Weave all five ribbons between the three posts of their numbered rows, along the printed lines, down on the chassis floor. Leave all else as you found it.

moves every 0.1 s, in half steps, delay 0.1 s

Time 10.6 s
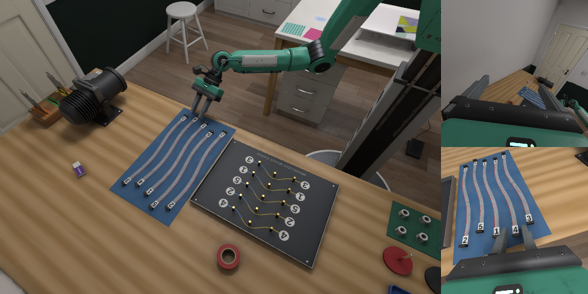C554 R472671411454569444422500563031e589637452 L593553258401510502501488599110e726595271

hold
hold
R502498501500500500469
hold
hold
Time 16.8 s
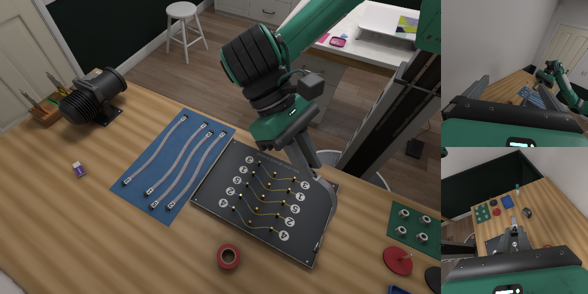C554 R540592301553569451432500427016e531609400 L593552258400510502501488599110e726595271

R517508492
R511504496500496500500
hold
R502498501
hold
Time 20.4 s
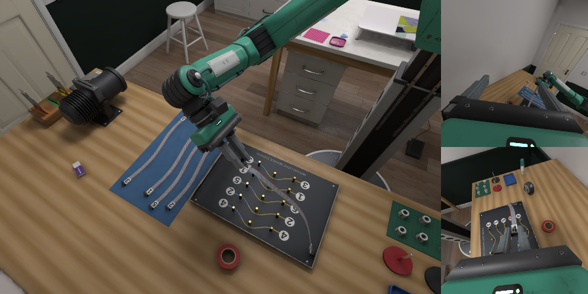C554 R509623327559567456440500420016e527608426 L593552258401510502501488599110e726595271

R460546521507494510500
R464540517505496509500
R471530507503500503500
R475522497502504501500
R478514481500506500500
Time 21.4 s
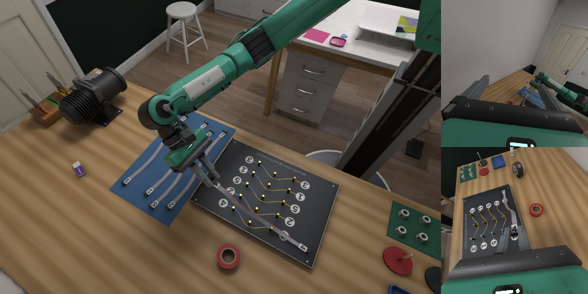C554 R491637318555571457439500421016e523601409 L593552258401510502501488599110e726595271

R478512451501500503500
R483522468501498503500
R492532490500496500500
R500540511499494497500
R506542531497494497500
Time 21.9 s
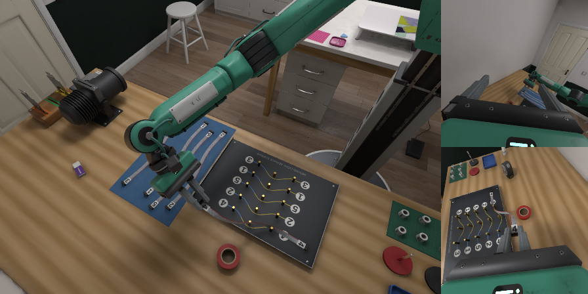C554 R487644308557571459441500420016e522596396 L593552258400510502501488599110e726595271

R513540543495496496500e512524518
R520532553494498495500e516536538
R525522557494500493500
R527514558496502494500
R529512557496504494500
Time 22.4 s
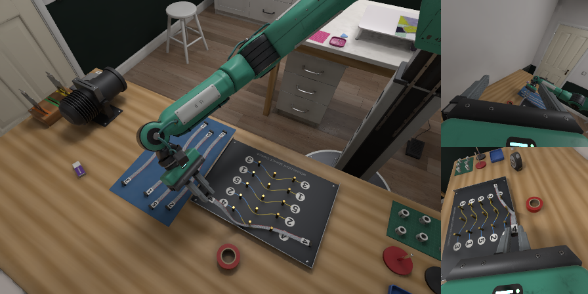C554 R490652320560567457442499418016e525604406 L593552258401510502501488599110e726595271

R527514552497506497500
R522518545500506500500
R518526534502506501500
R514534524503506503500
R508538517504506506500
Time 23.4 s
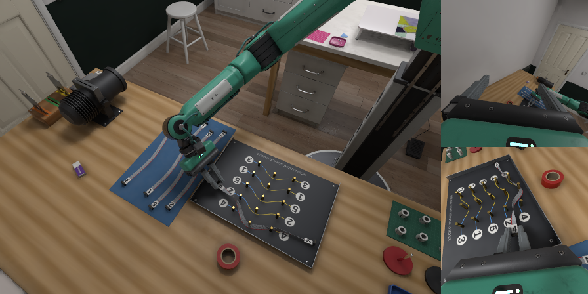C554 R495670336553570451433499426016e532614425 L593552258401510502501488599110e726595271

R487510499500500500500
R486500498500496500500
R486498496502492501500
R485498495502488501500
R484498493500488500500
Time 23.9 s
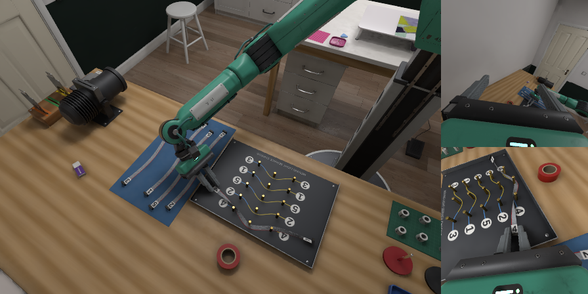C554 R491673335555570453435500424016e529610418 L593552258401510502501488599110e726595271

R484498491500488500500
R488498492501490503500
R493498492501490503500
R494498493
R497498497500496500500
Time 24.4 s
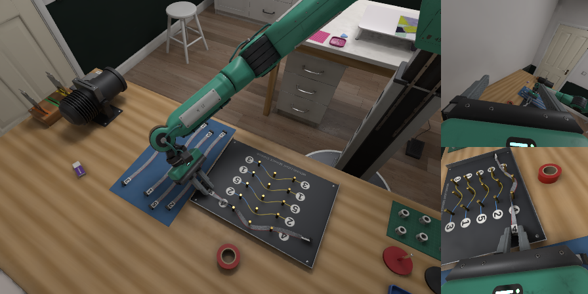C554 R487673332559570459443500418016e526605407 L593552258400510502501488599110e726595271

R500498500
hold
R502498501
hold
hold
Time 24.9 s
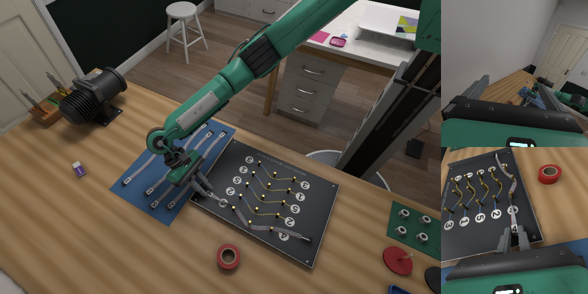C554 R487673332559570460444500417016e526604405 L593552258400510502501488599110e726595271

hold
hold
hold
hold
R504498502500500500511
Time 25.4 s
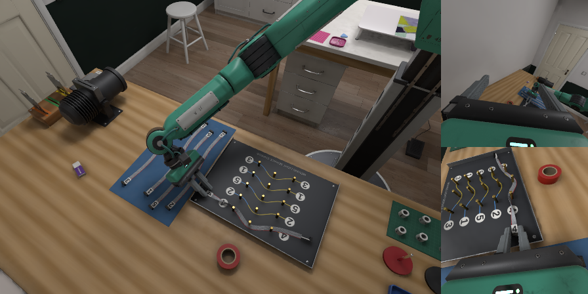C554 R487673331559570460444500417016e526604405 L593552258401510502501488599110e726595271

hold
hold
hold
hold
R502496501
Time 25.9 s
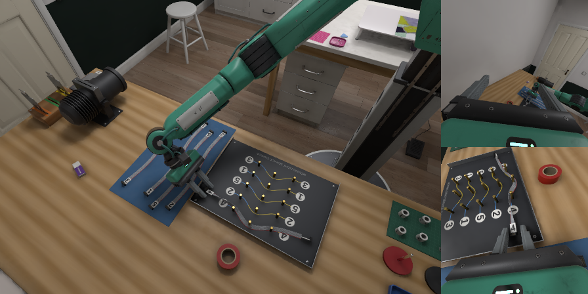C554 R487673332560570460444500417027e526604405 L593552258401510502501488599110e726595271

hold
hold
hold
R504498502
hold
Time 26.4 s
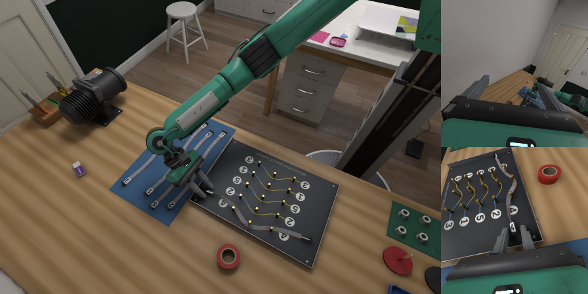C554 R487673332560570460444500417027e526604405 L593552258401510502501488599110e726595271

hold
hold
hold
hold
hold
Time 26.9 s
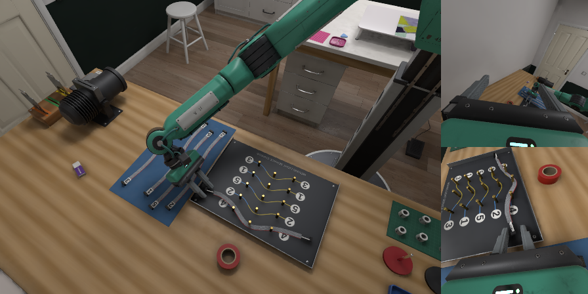C554 R487673332560570460444500417027e526604405 L593552258401510502501488599110e726595271

R502486501500500500504
R503474503
R504456511500506500500e505514537
R505444518500514500500
R511452529500524500500
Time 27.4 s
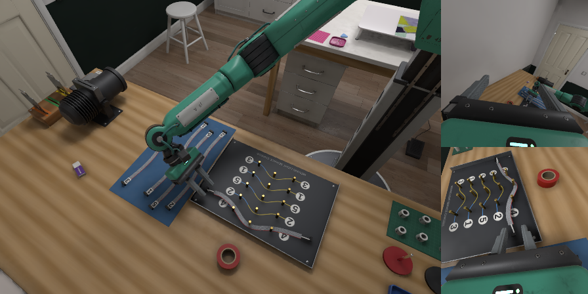C554 R487666333558570458442500419031e526607415 L593553258401510503501488599110e726595271

R513466539500532500500
R515478544500534500500
R514486541500534500500
R514490541500536500500
R513490543500536500500
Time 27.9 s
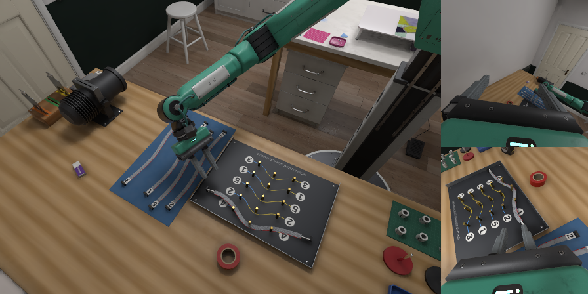C554 R490659343543571444420500440031e533613442 L593552258401510502501488599110e726595271

R513490543498534499500e542514573
R513490543498534499500e544512568
R513492543500534500500e545506566
R513492545500534500500e544502563
R513494545500534500500e546502560
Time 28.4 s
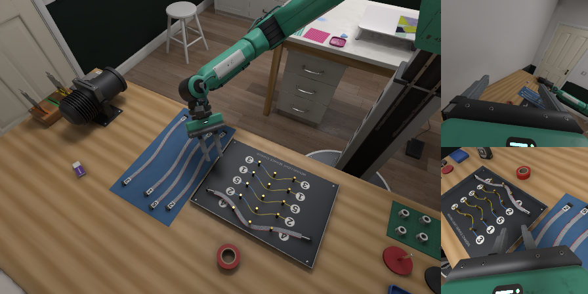C554 R492656355522571433405500469031e545615462 L593552258401510503501488599110e726595271

R514494546500534500500e549502557
R513494545500536500500e551502552
R513494545500536500500e552504545
R513494545502534501500e554504542
R514494548502534501500
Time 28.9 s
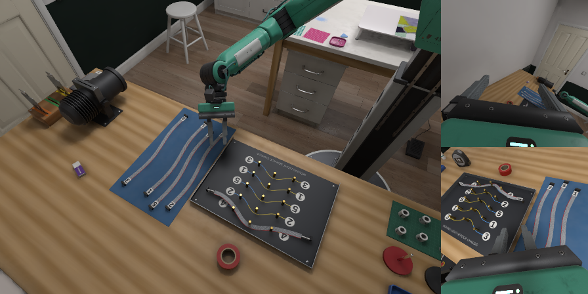C554 R495655368499571429400501502031e560615477 L593552258401510503501488599110e726595271

R512496547500534500500
R512498547500534500500
R512498547500534500500
R512498547500536500500
R514502548500536500500
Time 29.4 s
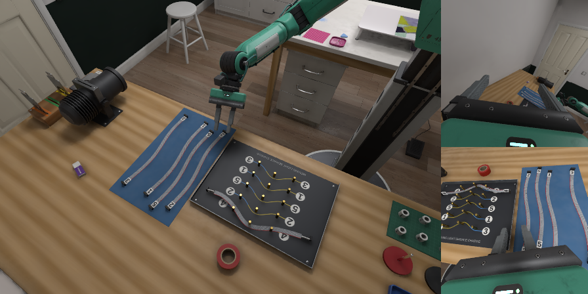C554 R498655381476571434406501534031e578617484 L593552258401510503501488599110e726595271

R512506547502534501500
R511516544502532501500
R509528539500530500500
R505530524500520500500
R500524509
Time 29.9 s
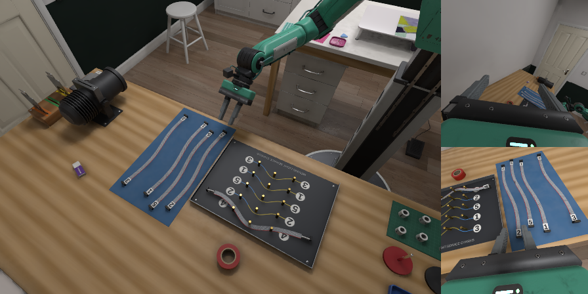C554 R500658392459572443419501559031e594622483 L593552258400510502501488599110e725595271

R499512502500502500500
hold
hold
hold
R501510498
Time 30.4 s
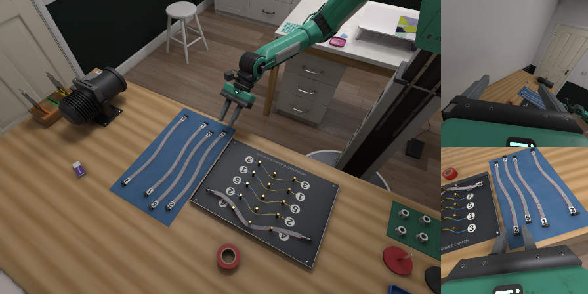C554 R500662393457572445422501562031e596623481 L593552258400510502501488599110e725595271

R497522497
R494534493
R494540493500502500500
R495538496
R499526497
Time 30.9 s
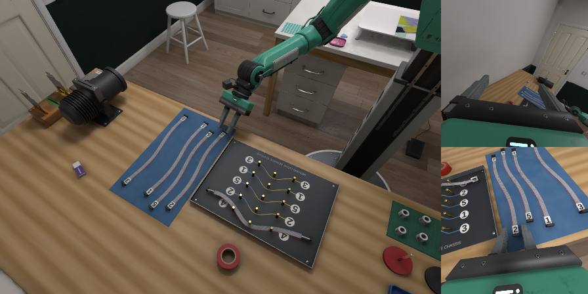C554 R498671391456572446422501563031e596626478 L593552258401510502501488599110e726595271

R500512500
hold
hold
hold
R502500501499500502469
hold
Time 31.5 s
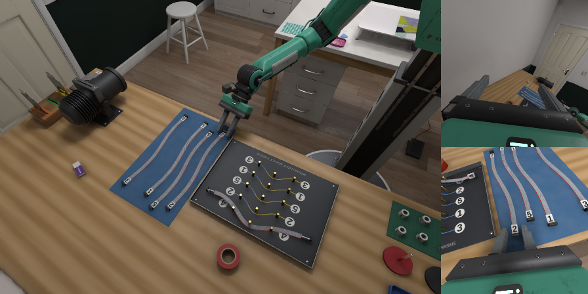C554 R498673391456572446422500563029e596626477 L593552258400510502501488599110e726595271

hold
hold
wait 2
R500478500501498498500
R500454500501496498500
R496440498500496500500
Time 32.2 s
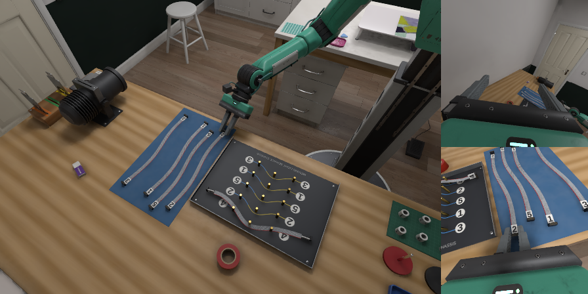C554 R498671391456572445422500563016e595626478 L593552258401510502501488599110e726595271

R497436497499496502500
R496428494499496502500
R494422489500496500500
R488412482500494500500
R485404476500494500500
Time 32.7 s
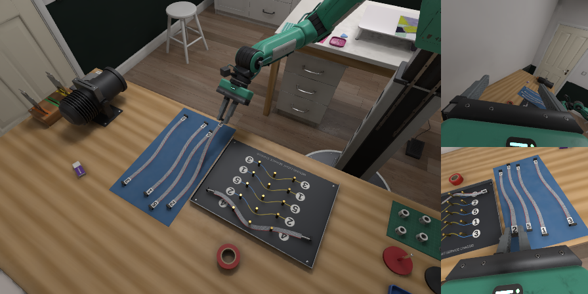C554 R497650388459572444419500559016e586622481 L593552258400510502501488599110e726595271

R482404468500496500500
R478404462500496500500
R474412455500496500500
R472420450498496499500
R467424441498494499500
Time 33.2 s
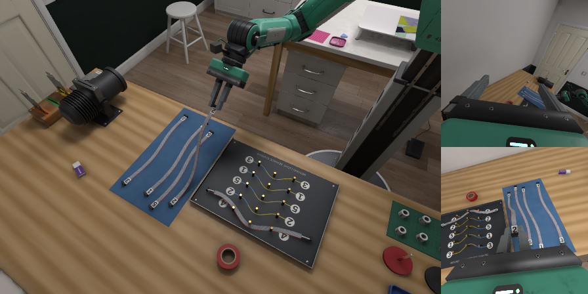C554 R491626378461572442417500555016e565619475 L593552258400510502501488599110e725595271

R465432436499494502500
R460442432499496502500
R460452427500496500500
R457462424500496500500
R456468421499496502500e433482424
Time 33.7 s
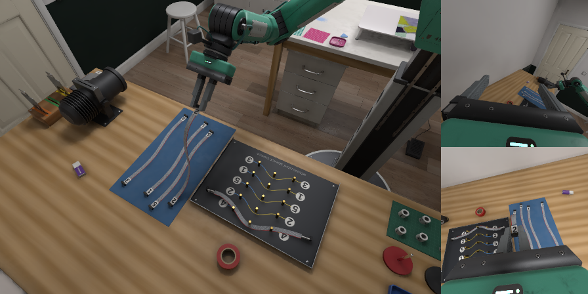C554 R480610358464572440414500551016e541613459 L593552258401510502501488599110e726595271

R461470430499496502500e446486425
R468468440499496502500
R476464452498496499500
R483462464
R495458476499496502500
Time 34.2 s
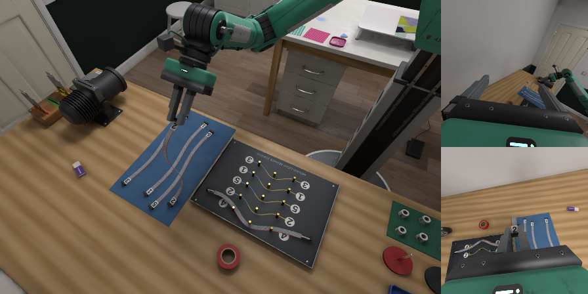C554 R470602341467572439413501549016e529608443 L593552258401510502501488599110e726595271

R506452481499494502500
R518454488500490500500
R526460492500486500500
R534468493500484500500
R543476491498480499500
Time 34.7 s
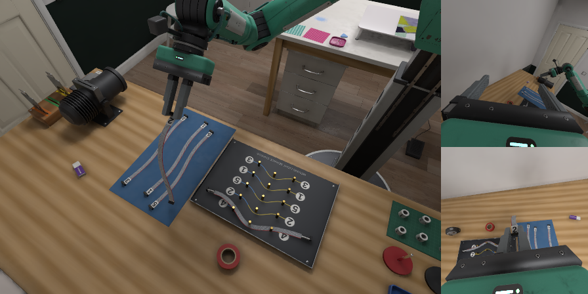C554 R473592337471572437409500542016e525604441 L593552258401510502501488599110e726595271

R551484490498476499500e501502492
R556490488500474500500e501504492
R562492484500470500500e499502493
R566494484500468500500e500502491
R570496481500466500500e501502487
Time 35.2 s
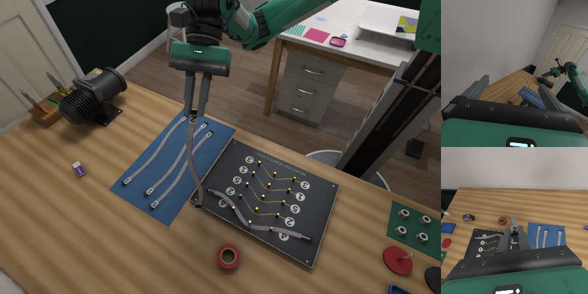C554 R488588333488571431401500517016e525604440 L593552258401510502501488599110e726595271

R571498479500466500500e500502485
R571498479500464500500e498504479
R572498477500464500500
R571498475498466499500
R571498475498466499500
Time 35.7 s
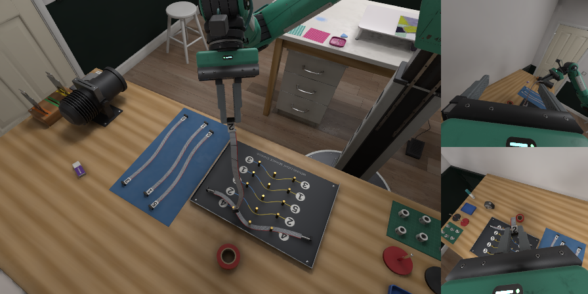C554 R507588327511571431401500484016e525605435 L593552258401510502501488599110e726595271

R571496475500466500500
R571496473500464500500e498502455
R571498473500466500500e501506450
R572500471500466500500e501504448
R570500470500466500500e501502448
